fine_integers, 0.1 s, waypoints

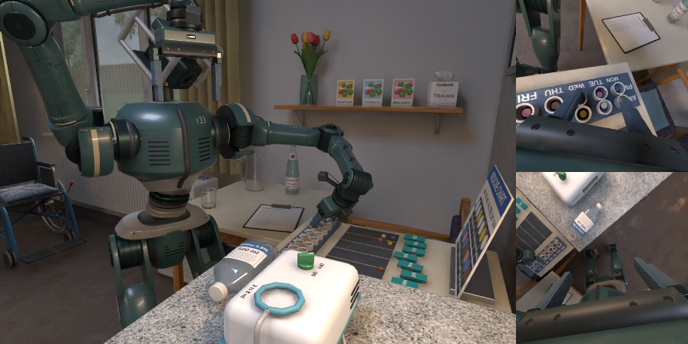R 347 -64 1284, 0 0 -100, 0 -100 0, 110. L 293 385 905, -66 10 -75, 2 99 12, 69. Base. Camera 999 -333 1287, -81 54 -23, 56 83 0
34658,-6377,128443,-31401,9,-2,11000,29255,38519,90483,231,-24184,-1520,6922,0,0,0

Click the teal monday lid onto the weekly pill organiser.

34665,-6346,128534,-31404,9,0,11000,28977,38464,90283,211,-23625,-1575,6973,-69,-8,3
